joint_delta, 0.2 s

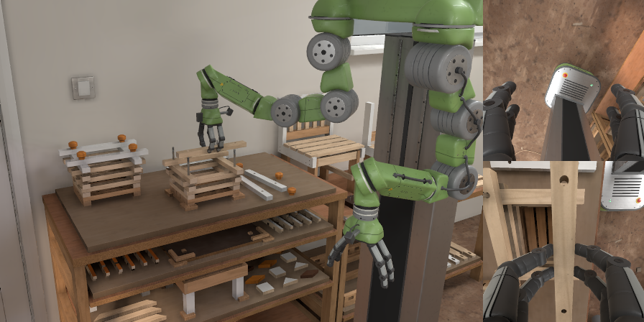R joints 56 -15 81 47 119 149 -28, 312 -546 239, -2 0 -100, -2 100 0, 22, tips 19 -18 146, 18 20 146, -18 19 146, -18 -19 146. L joints -2 -37 20 125 128 137 -120, 265 190 110, 0 0 -100, 35 -94 0, 126, tips 18 74 147, 18 -74 147, -18 -74 147, -18 74 147. Torso joints 802. Base. Camera 1069 965 770, -48 -82 -33, -86 50 1

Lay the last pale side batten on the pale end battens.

R498506483509510489511485t500520491i500472487m500471487r500527487
